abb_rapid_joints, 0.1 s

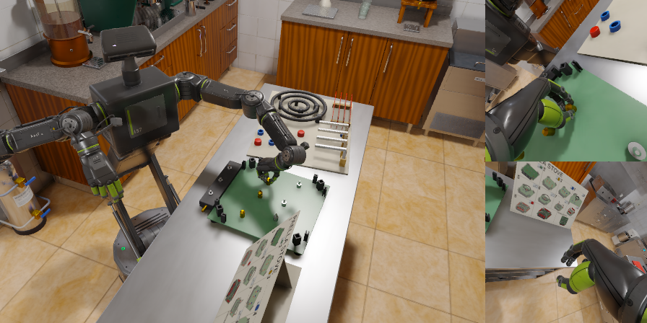R joints 131 68 -99 115 89 -85 48, 440 -290 1165, 0 0 -100, 100 -1 0, 28, tips 16 25 124, 24 69 125, 7 69 125, -10 41 66, -22 39 60. L joints 94 25 -107 43 120 -116 -152, 517 272 949, 0 0 -100, 99 16 0, 5, tips 18 -34 124, 26 -57 125, 5 -52 123, -10 -43 56, -22 -42 51. Torso joints 410. Base. Camera 1245 -494 1948, -57 49 -65, 63 77 3
T_ROB_R: MoveAbsJ [131.2,67.5,-99.1,115.4,89.1,-84.7,48.1], vmax, fine, tool0;
T_ROB_R: g_MoveTo 28.1;
T_ROB_R: Set_thumb [15.8,25.4,123.8];
T_ROB_R: Set_index [23.6,68.5,125.0];
T_ROB_R: Set_middle [6.5,68.5,125.1];
T_ROB_R: Set_ring [-10.0,40.6,66.2];
T_ROB_R: Set_little [-21.5,38.9,59.6];
T_ROB_L: MoveAbsJ [93.6,25.5,-106.8,42.8,120.2,-115.5,-152.3], vmax, fine, tool0;
T_ROB_L: g_MoveTo 5.3;
T_ROB_L: Set_thumb [18.3,-34.1,123.8];
T_ROB_L: Set_index [25.8,-57.2,125.5];
T_ROB_L: Set_middle [4.9,-51.6,123.4];
T_ROB_L: Set_ring [-9.9,-43.0,55.8];
T_ROB_L: Set_little [-21.8,-41.6,51.0];
Set_torso [409.7];
Set_base [0.0,0.0,0.0];

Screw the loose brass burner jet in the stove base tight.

T_ROB_R: MoveAbsJ [131.3,67.5,-99.1,115.5,89.1,-84.7,48.1], vmax, fine, tool0;
T_ROB_R: g_MoveTo 27.9;
T_ROB_R: Set_thumb [16.0,24.9,123.7];
T_ROB_R: Set_index [23.7,69.0,125.0];
T_ROB_R: Set_middle [6.3,69.2,125.1];
T_ROB_R: Set_ring [-10.0,40.7,66.0];
T_ROB_R: Set_little [-21.3,38.9,59.7];
T_ROB_L: MoveAbsJ [95.1,24.9,-110.5,43.4,121.3,-115.2,-155.9], vmax, fine, tool0;
T_ROB_L: g_MoveTo 0.0;
T_ROB_L: Set_thumb [14.9,-54.8,115.8];
T_ROB_L: Set_index [21.1,-43.4,119.4];
T_ROB_L: Set_middle [5.1,-46.9,120.6];
T_ROB_L: Set_ring [-10.1,-43.3,55.5];
T_ROB_L: Set_little [-21.2,-40.8,51.4];
